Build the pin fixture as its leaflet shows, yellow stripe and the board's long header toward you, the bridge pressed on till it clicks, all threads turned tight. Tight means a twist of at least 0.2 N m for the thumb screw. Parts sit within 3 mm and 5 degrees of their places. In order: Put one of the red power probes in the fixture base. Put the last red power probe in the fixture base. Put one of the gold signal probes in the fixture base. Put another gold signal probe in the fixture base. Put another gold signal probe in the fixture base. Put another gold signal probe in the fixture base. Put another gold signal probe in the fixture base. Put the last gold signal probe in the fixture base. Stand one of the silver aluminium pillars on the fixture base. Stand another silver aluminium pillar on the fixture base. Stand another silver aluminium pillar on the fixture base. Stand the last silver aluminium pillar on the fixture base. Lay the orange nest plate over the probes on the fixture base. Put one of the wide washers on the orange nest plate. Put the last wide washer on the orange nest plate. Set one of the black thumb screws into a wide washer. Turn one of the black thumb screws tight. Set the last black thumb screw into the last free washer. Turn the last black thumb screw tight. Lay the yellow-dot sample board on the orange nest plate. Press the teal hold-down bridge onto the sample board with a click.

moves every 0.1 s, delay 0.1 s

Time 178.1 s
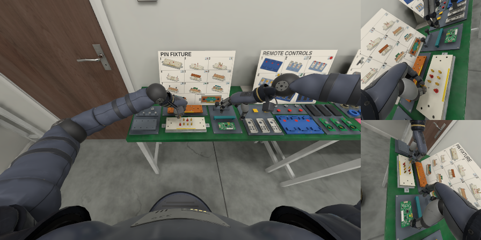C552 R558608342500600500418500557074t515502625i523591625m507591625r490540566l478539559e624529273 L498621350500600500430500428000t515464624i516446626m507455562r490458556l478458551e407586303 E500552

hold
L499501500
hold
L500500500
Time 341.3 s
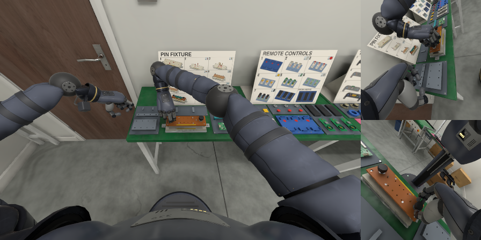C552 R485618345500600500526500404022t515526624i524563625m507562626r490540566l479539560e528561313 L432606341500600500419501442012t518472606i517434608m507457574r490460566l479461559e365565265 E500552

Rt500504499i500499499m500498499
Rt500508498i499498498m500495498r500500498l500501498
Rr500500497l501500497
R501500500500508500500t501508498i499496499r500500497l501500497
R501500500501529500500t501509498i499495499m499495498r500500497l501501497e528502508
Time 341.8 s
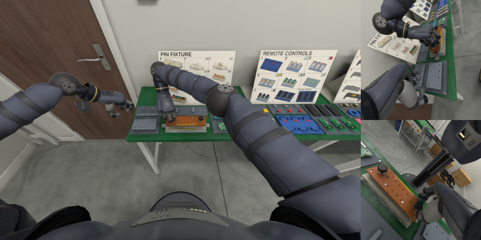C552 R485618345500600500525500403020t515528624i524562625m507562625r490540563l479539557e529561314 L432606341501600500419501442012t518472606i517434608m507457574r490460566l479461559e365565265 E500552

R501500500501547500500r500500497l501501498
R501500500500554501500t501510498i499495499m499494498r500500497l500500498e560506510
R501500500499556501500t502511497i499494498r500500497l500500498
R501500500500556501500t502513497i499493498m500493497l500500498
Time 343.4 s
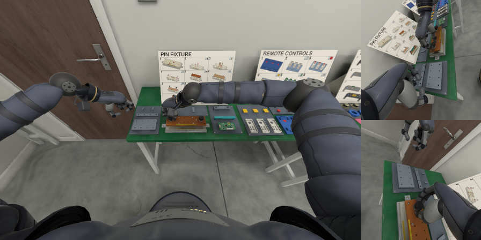C552 R486618345500600499432500574018t514529624i524562625m507562625r490543555l478542551e580560313 L432606341501600500419501442012t518472606i517434608m507457574r490460566l479461559e365565265 E500552

R500500498500555499500
R500500499500556499500
R500500499501556499500e451512506
R499500498500555499500e449506504
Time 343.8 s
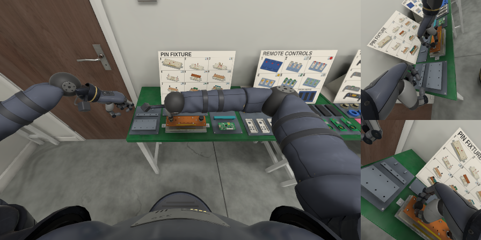C552 R486618346499600499506501600018t515529624i524562625m507562625r490543555l478542551e563566316 L432606341500600500419501442012t518472606i517434608m507457574r490460566l479461559e365565265 E500552

R499500498500555499500e448490503
R499500499500556499500e449485501
R499500499500556499500e454491497
R500500499499555499500e455486496
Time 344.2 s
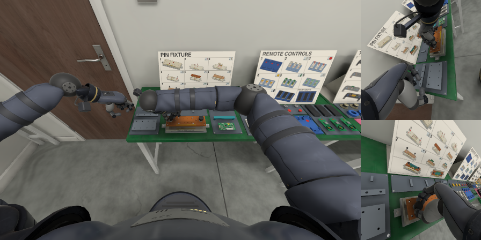C552 R486618346499600500578501563018t515529624i524562625m507562625r490543555l478542551e543562317 L432606341500600500419500442012t518472606i517434608m507457574r490460566l479461559e365565265 E500552

R500500499499554499500e461479494
R499499499500537499500e473486495
R499499500500515499500
hold
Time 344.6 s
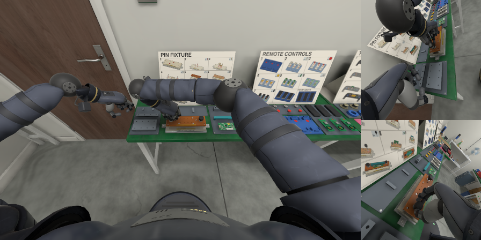C552 R486618345500600500600500505018t515529624i524562625m507562625r490543555l478542551e532557315 L432607341500600500419501442012t518472606i517434608m507457574r490460566l479461559e365565265 E500552

hold
Rt502510497i499494498m499493497
Rt501504499i500498499m500497499
Rt500499500i500501500m500501500
Rt500498500i500502500m500502500
Rt500497500i500503500m500503500
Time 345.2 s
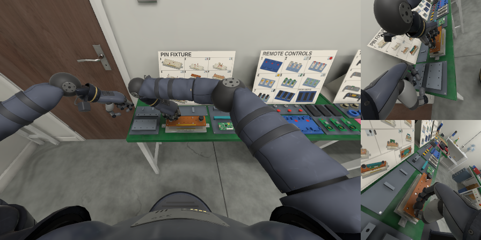C552 R485618345500600500600500504021t515528624i524564625m507563626r490543555l478542551e532557315 L432606341500600500419501442012t518472606i517434608m507457574r490460566l479461559e365565265 E500552

Rt500496500i500504500m500504500
Rt500497500i500505500m500506500r500498504l500499503
hold
R501500499500499500500r500498507l501498506
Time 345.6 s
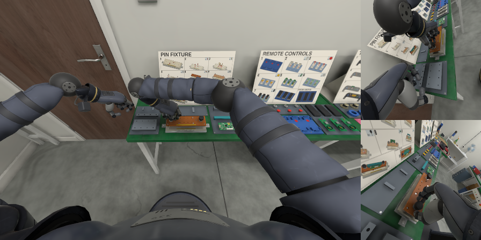C552 R485618345500600500600500504031t515524624i524569625m506569626r490542558l478541553e532557315 L432607341501600500419501442012t518472606i517434608m507457574r490460566l479461559e365565265 E500552

R501501499500482500500r500500504l500499503
R500501500500460500500r500500504l500500503e523498506
R501500500500448500500r500500502l500500502e535502507 Le500498501
R501499500500445500500r500500502e541502506
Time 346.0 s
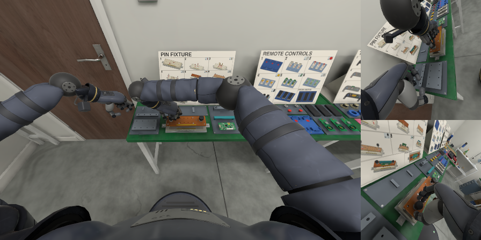C552 R485618345500600500591500542032t515524624i524570625m506570626r490541563l478540557e541555317 L432606341501600500419501442012t518472606i517434608m507457574r490460566l479461559e365564265 E500552

R500499500500445501500r500500502
R500500499500445500500l501500501
R500499499500445500500r500499501
R501500499500446500500r500499501
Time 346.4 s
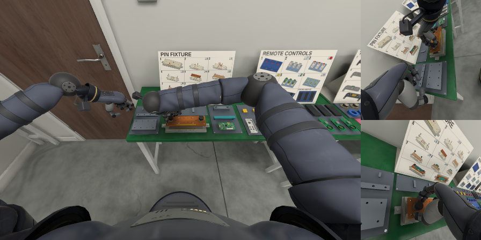C552 R485618345500600500530500595032t515524624i524570625m506570626r490541565l478540559e559553318 L432606341501600500419501442012t518472606i517434608m507457574r490460566l479461559e365564265 E500552

R501500500500446500500l500499501
R501501500499445500500e544493491 Le500500500
R501500500499450501500
R501499501499456501500
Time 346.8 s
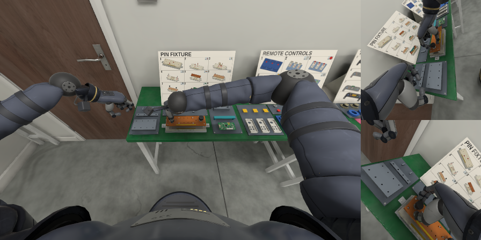C552 R485618345501600500452501588032t515524624i524570625m506570626r490540566l478539560e577550315 L432606341501600500419501442012t518472606i517434608m507457574r490460566l479461559e365564265 E500552

R501500501499460501500e515491495 Le500500500
R501500501499463501500
R500500502500467501500
R500500502500468501500
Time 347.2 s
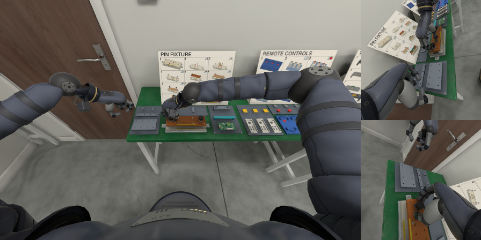C552 R486618345501600500411501546032t515524624i524570625m506570626r490540566l478539560e581548313 L432606341501600500419501442012t518472606i517434608m507457574r490460566l479461559e365564265 E500552

R500500502500466500500e500528500
R500500501500464500500e493539501
R500500500499462501500
R501500501500456500500
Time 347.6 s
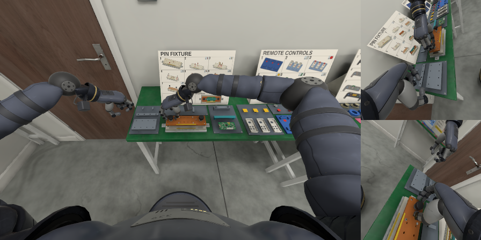C552 R486618345500600500400500497032t515524624i524570625m506570626r490540566l478539560e578561314 L432606341501600500419501442012t518472606i517434608m507457574r490460566l479461559e365564265 E500552

R500501500500449500500
R499500500500445500500
R499500500500444500500e441497506
R499500500501444499500
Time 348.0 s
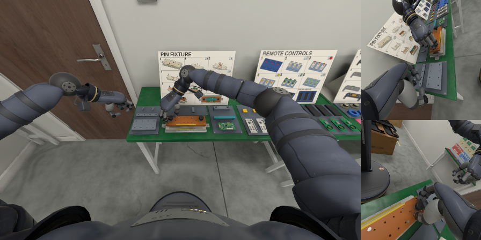C552 R486618345499600500429499429032t515524624i524570625m506570626r490540566l478539560e558565317 L432606341500600500419501442012t518472606i517434608m507457574r490460566l479461559e365564265 E500552

R500499500501445499500
R500500500501445499500
R500500501501446498500
R500499501501463498500e461490491
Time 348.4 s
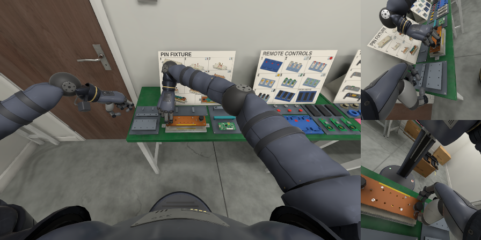C552 R485619345498600499503499400032t515524624i524570625m506570626r490540566l478539560e532562314 L432606341500600500419501442012t518472606i517434608m507457574r490460566l479461559e365564265 E500552

R501498501501484498500
R502499501
Rt500502500i500498500m500497500
Rt500504500i500495500m500494500
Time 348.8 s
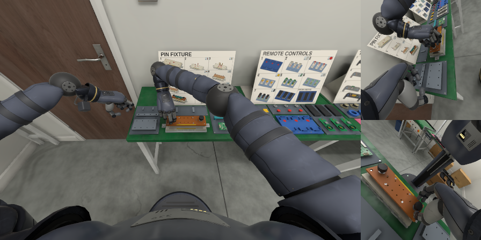C552 R485618345500600499527499404031t515524624i524569625m506570626r490540566l478539560e528560313 L432606341500600500419501442012t518472606i517434608m507457574r490460566l479461559e365564265 E500552

Rt500504500
Rt500504500i500495500m500494500
Rt500499500i500495500m500494500
R501500500i500495500m500494500
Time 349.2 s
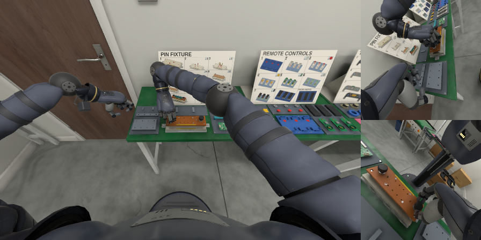C552 R486618345500600500527500404022t515527624i524564625m506563626r490540566l478539560e528560313 L432606341501600500419501442012t518472606i517434608m507457574r490460566l479461559e365564265 E500552

Ri500495500m500499499
Rt500504499i499499499m500497498
Rt501510498i499497498m500495497r500501498l501501498
Rt501512498i499496498m500494498r500500497
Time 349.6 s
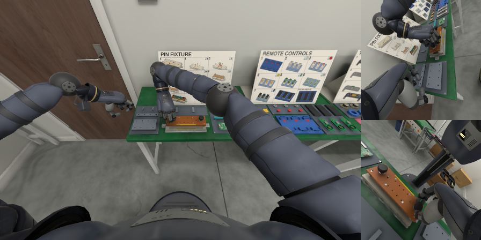C552 R486618345500600500527500404020t515527624i524562625m507561625r490540566l479539559e528560313 L432606341501600500419501442012t518472606i517434608m507457574r490460566l479461559e365564265 E500552

R500500500500502500500t501509498r500500497l501500497
R501500500500519500500i499495499r500500497l500500498
R501500500501540500500r500500497l500500498
R501500501500552501500t501510498m499493498r500500497l500500498e556506511
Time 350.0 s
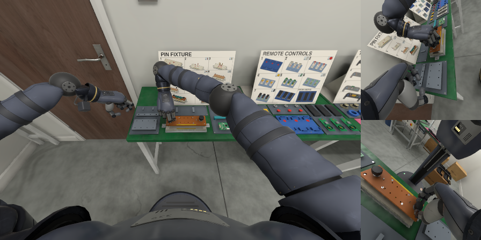C552 R486618345501600501498501400019t515528624i524561625m507561626r490540562l479540556e536562316 L432606341501600500419501442012t518472606i517434608m507457574r490460566l479461559e365564265 E500552

R501500501500555501500t501512497i499494498m499492497r500500497l501501498
R501500500500556500500t502513497l501501498
R501500500500556501500r500501497l500501498e566506497
R501500500500556501500m500491496l500500498
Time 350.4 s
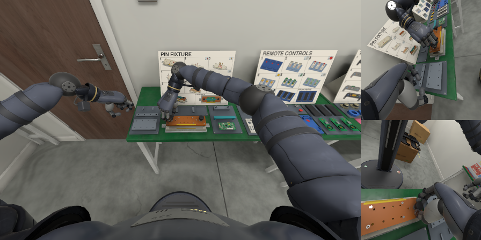C552 R485618345501600500426501433018t514528624i524561625m506561626r490540559l479541553e562564317 L432606341501600500419501442012t518472606i517434608m507457574r490460566l479461559e365564265 E500552

R502500500500555501500l500500498e553494491
R502500499500550501500e542482492
R502500499500543501500m499491496r499501499l500501499
R501501499500538501500
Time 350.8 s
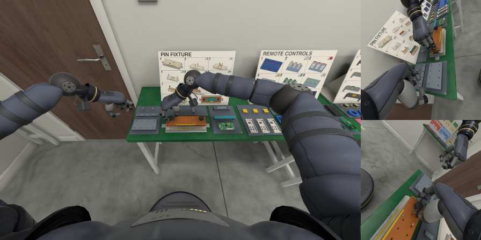C552 R486618345501600500400501507018t514529624i524561625m506562626r490541557l478541551e580558314 L432606341501600500419501442012t518472606i517434608m507457574r490460566l479461559e365564265 E500552

R501500499500536500500e509474498
R501500498500534500500r500501499e506483499
R501501498500533500500e504503498 Le500501500
R501501498500537500500e500524499
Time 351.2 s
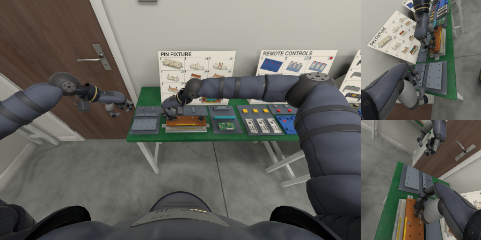C552 R486618345500600499413501549018t514529624i524562625m506562626r490542556l478542551e583553313 L432606341501600500419501442012t518472606i517434608m507457574r490460566l479461559e365564265 E500552

R501501498500544500500e492528501
R501500498501550500500
R500500498501554499500
R500500499500555499500
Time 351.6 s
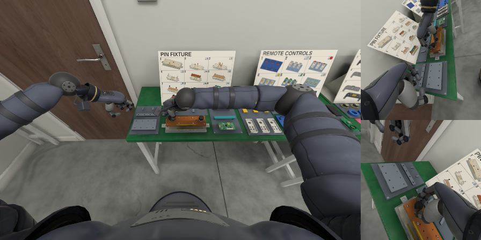C552 R486618345500600500466500594018t515529624i524562625m506562626r490542556l478542551e575562314 L432606341500600500419501442012t518472606i517434608m507457574r490460566l479461559e365564265 E500552

R500500499500555500500e452511507
R500500499501556499500
R499501498500556499500e447498504
R499501498500556499500e448482503
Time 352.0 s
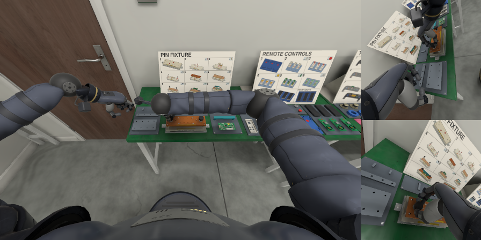C552 R485619346499600500546501589018t515529624i524562625m506562625r490542556l478542551e555566317 L432607341500600500419500442012t518472606i517434608m507457574r490460566l479461559e365564265 E500552

R500500499500555499500e452489499
R500500499499555499500e456491496
R500500499499556499500e459484494
R499500499500547499500e466482494
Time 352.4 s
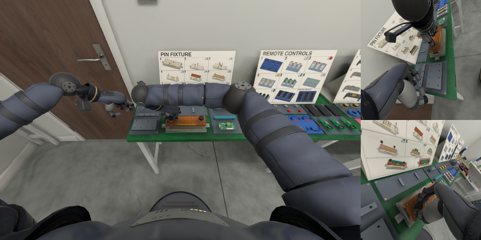C552 R486618346499600500596501526018t515529624i524561625m506561625r490542556l478542551e536559316 L432606341500600500419501442012t518472606i517434608m507457574r490460566l479461559e365564265 E500552

R499500499500525499500
R499499499500507500500
hold
hold
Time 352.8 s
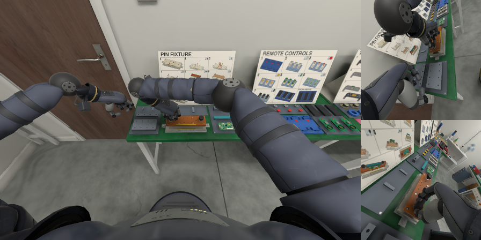C552 R485618345500600500600500504018t515529624i524562625m506562625r490542556l478542551e532557315 L432606341500600500419501442012t518472606i517434608m507457574r490460566l479461559e365564265 E500552

Rt500507498i499496499m500494498
Rt500501500i500499500m500499500
Rt500499500i500501500m500501500
Rt500497500i500502500m500502500
R500500500500500500500t500496500i500503500m500503500
Rt500495500i500506500m500507500r500499501l500499501
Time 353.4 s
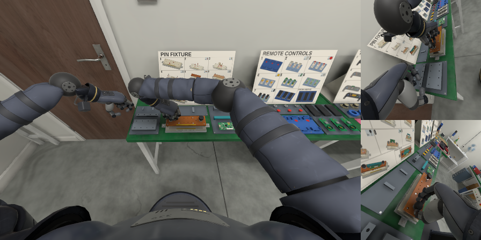C552 R485618345500600500600500504024t515526624i525565626m506565626r490542556l478542551e532557315 L432606341501600500419501442012t518472606i517434608m507457574r490460566l479461559e365564265 E500552

Rt500498500i499506500m500506499r500497503l501498503
Ri499504500r500499506l501498505
Rm500501500r500499505
hold
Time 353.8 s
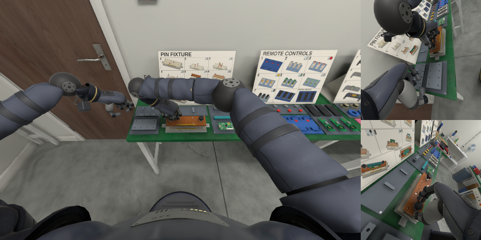C552 R485618345500600500600500504032t515523624i524570626m506570625r490540561l479539555e532557315 L432606341501600500419501442012t518472606i517434608m507457574r490460566l479461559e365564265 E500552

R500500500500491500500r500500502l500500502
R500501499500470500500r500500502
R501500499500453500500r500500502l500500502e529499507
R501499500500446500500r500500502l500500502e538505506
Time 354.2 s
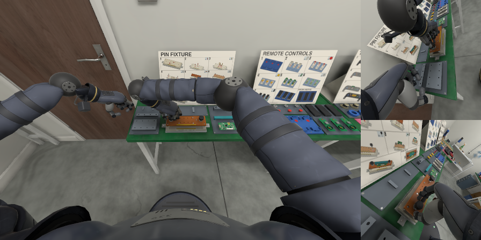C552 R485618345500600500594500533032t515524624i524570626m506570626r490540564l479539557e539556316 L432606341501600500419501442012t518472606i517434608m507457574r490460566l479461559e365565265 E500552

R501499500500445500500r500500502 Le500498500
R500500500500446500500
R500502499500446500500
R500499500500445501500
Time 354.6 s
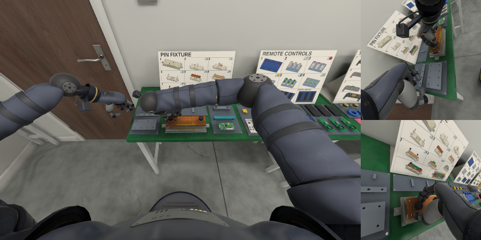C552 R485618345500600500541500591032t515524624i524570626m506570626r490540566l478539559e557554318 L432606341501600500419501442012t518472606i517434608m507457574r490460566l479461559e365564265 E500552

R501499499500445500500
R501499500500445500500
R501500500499447501500e540493491 Le500500500
R501500500499453501500
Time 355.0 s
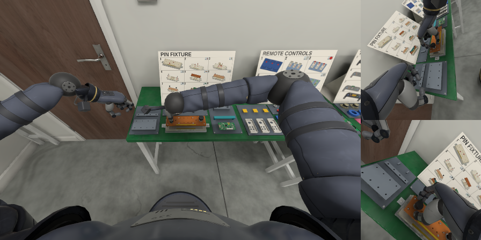C552 R485618345501600500460500592032t515524624i524570626m506570626r490540566l478539559e576551315 L432606341501600500419501442012t518472606i517434608m507457574r490460566l479461559e365564265 E500552

R501500501500458501500
R500501501499462501500
R500500502499466501500
R501499502500469500500
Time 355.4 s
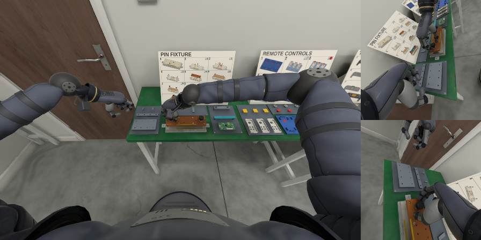C552 R485619345501600500414501552032t515524624i524570626m506570626r490540566l478539559e581549313 L432606341501600500419501442012t518472606i517434608m507457574r490460566l479461559e365564265 E500552

R500500502500469500500
R500500501500466500500e496532501
R500500500499463501500
R501500500499459501500
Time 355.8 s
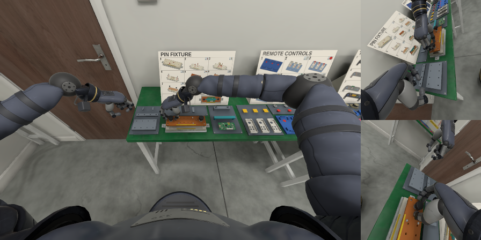C552 R486618345501600500400501506032t515524624i524570626m506570626r490540566l478539559e580559314 L432606341501600500419501442012t518472606i517434608m507457574r490460566l479461559e365564265 E500552

R500500501500453500500
R499501500501447500500
R499500500500445500500
R499500500500444499500e436495505
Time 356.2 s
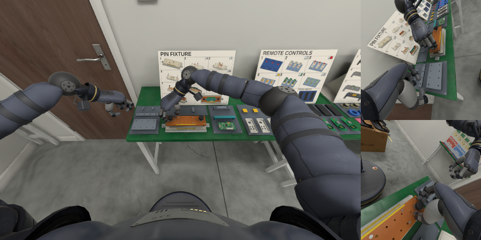C552 R486618345499600500421500439032t515524624i524570626m506570626r490540566l478539559e562565317 L432606341500600500419501442012t518472606i517434608m507457574r490460566l479461559e365564265 E500552

R500500500501444499500
R500500500501444499500
R500500500501445499500
R500499500501452498500
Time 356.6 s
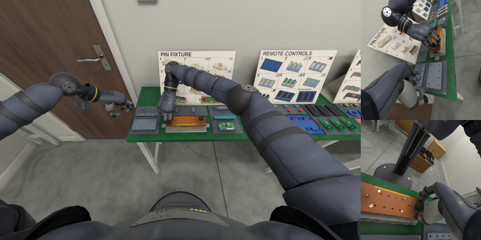C552 R485619345499600499492499400032t515524624i524570626m506570626r490540566l478539559e535563315 L432606341500600500419500442012t518472606i517434608m507457574r490460566l479461559e365564265 E500552

R501499501501472498500
R501499501501490498500
hold
R501500501t500505500i500494500m500494500
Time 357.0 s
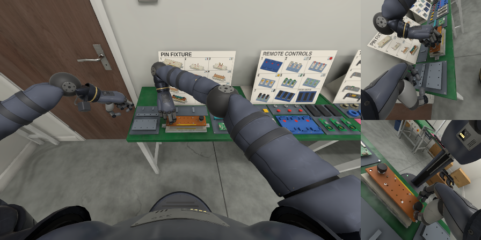C552 R485618345500600499527499404032t515524624i524570626m506570626r490540566l478539559e528561313 L432606341500600500419501442012t518472606i517434608m507457574r490460566l479461559e365564265 E500552

hold
Ri500494500m500494500
Rt500499500i500494500m500494500
Ri500494500m500494500
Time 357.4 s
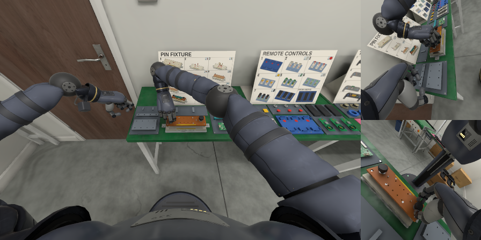C552 R486618345500600500527500404022t515527624i524564626m506564626r490540566l478539559e528561313 L432606341501600500419501442012t518472606i517434608m507457574r490460566l479461559e365564265 E500552

Ri500496500m500499500
Rt500506499i499498499m500497498
Rt501512498i499496498m500495497r500500497l501500498
Rt501513497i499495497
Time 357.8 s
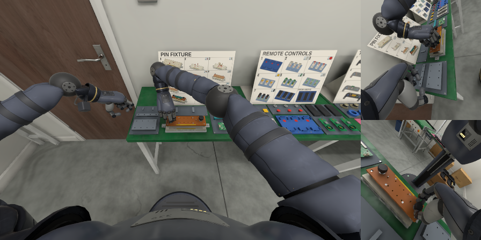C552 R486618345500600500527500404019t515527624i523561626m506562626r490540565l479539559e528561313 L432606341501600500419501442012t518472606i517434608m507457574r490460566l479461559e365564265 E500552

Rt501509498r500500497l501500497
R500500500500507500500r500500497e506497501
R500500500500527500500t500509498l501500498
R501500500500546500500i499494499m499494498r500500497l500500498
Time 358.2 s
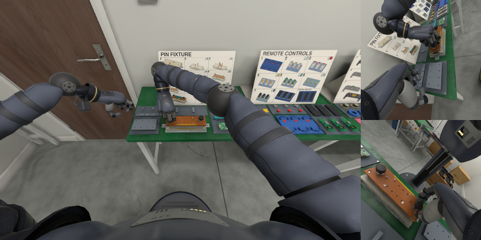C552 R486618345501600500510500400019t515528624i524561625m507562625r490540561l479539556e532561315 L432606341501600500419501442012t518472606i517434608m507457574r490460566l479461559e365564265 E500552

R501500500500554501500t501511497m499493497l500500498e562508510
R501500500500555501500t501513497i499493498r500501497l500500498
R501500500500556501500m500492497l500501498
R501500500500556501500t502513497r500501498l500501498e565502495
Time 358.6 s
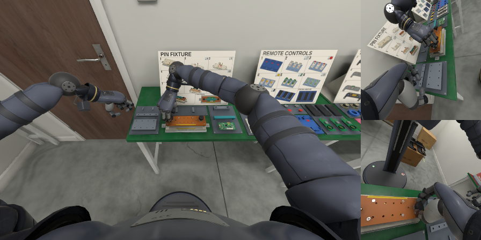C552 R486618345501600500427501432018t514528624i524561625m506562625r490541558l479540553e558565317 L432606341501600500419501442012t518472606i517434608m507457574r490460566l479461559e365564265 E500552

R501500500500556501500
R501500500500553501500r500501499l500501499e549487491
R501500500500546501500
R501500500500540500500e523476495
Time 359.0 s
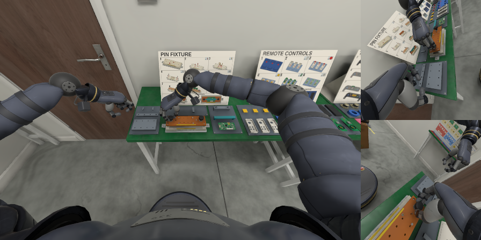C552 R485618345500600499400500499018t514529624i524561625m506562626r490541557l478541551e578560314 L432606341501600500419501442012t518472606i517434608m507457574r490460566l479461559e365564265 E500552

R501501500501537500500t504512496r499501499l500501499
R501501499501535500500
R502501498500533500500e505493499
R501501498500534500500e503515498 Le500502500
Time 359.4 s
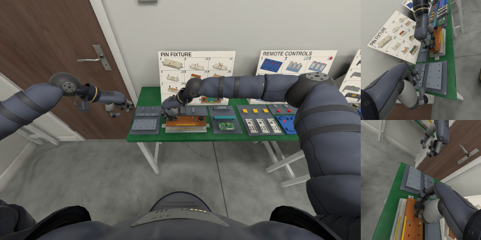C552 R486618345500600500409500542018t515529624i524561625m506562626r490542556l478542551e582552313 L432606341501600500419501442012t518472606i517434608m507457574r490460566l479461559e365564265 E500552

R501501498500540499500e499531499
R501500499500546499500
R500500499501551499500
R500500499501554499500
